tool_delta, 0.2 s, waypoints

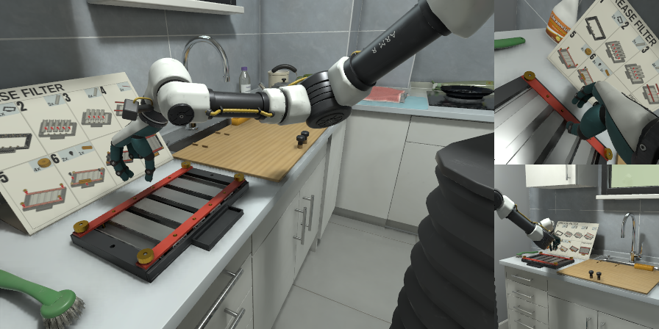R -248 273 540, 0 100 0, -96 0 27, 37, tips 15 21 124, 24 73 125, 6 73 125, -10 40 66, -21 39 60. Base. Camera 359, -1 43 91, 100 2 0

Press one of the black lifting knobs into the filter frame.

R500499501500500500499t500500500i500500500m500500500r500500500l499500499 B500500500
